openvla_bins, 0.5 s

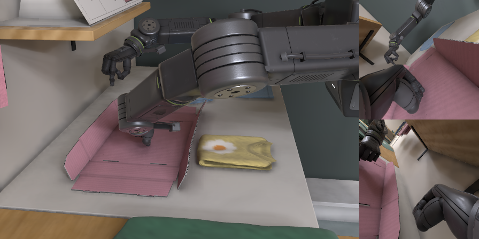R -192 -106 1199, -27 96 6, -63 -12 -77, 0, tips 22 37 67, 14 41 105, 5 36 62, -8 34 56, -19 32 50. L -77 56 996, -1 76 65, 3 65 -76, 0, tips 18 -37 67, 14 -41 104, 5 -36 62, -8 -34 56, -19 -32 51. Base. Camera 429, -1 -93 -37

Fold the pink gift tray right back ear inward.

125 135 132 135 130 121 0 126 128 129 128 129 128 128 128 128 128 128 128 128 128 128 128 128 128 128 128 128 0 128 128 128 127 129 128 128 128 128 128 128 128 128 128 128 128 128 128
